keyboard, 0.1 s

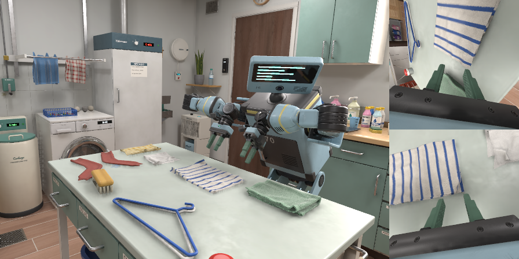R 98 353 1336, -45 81 -38, -65 -1 76, 40. L 227 343 1141, -46 72 -52, 56 69 46, 40. Base. Camera 1300, 1 20 98, 100 -3 0

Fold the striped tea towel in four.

B 5 0 0.0
